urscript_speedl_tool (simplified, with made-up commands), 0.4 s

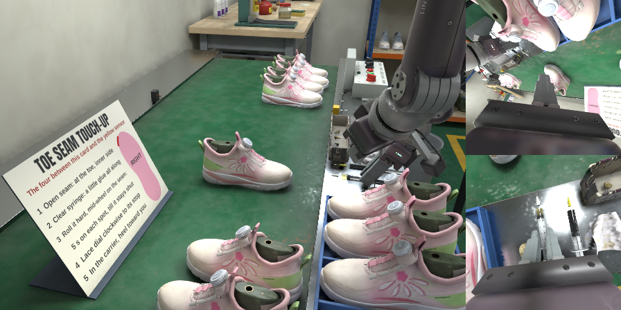R 320 493 839, -46 87 17, 32 -1 95, 16. L 217 327 639, -10 75 65, -89 22 -39, 0. Base. Camera 512, 0 46 89, 100 0 0

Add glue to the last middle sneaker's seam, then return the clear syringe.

right: speedl(in_tool([0.014, 0.001, -0.025, 0.00, 0.00, 0.00]), a=5)
right: rq_move(255)
left: speedl(in_tool([0.000, 0.000, 0.000, 0.00, 0.00, 0.00]), a=5)
left: rq_move(255)
set_base([0.000, 0.000, 0.000])
